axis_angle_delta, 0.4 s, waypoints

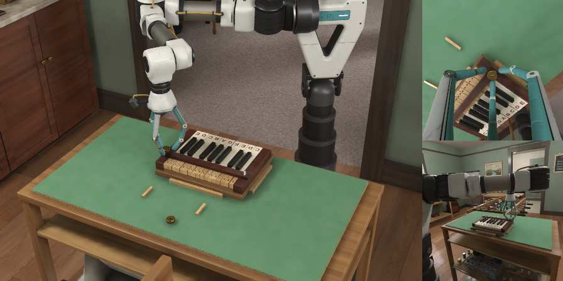R 358 -557 87, 0 1 -100, -92 38 0, 33, tips 0 -23 200, 20 12 199, -20 12 199. Base. Camera 1845 -456 1072, -84 2 -54, 4 100 -3

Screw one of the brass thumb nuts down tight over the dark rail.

position: 0.1 0.0 -0.1; rotation: 0.00 -0.02 1.00 26.5; gripper: 3.3; thumb: 0.0 0.0 0.0; index: 0.0 -0.1 0.0; middle: 0.0 0.0 0.0
base: 0.0 -0.1 0.1
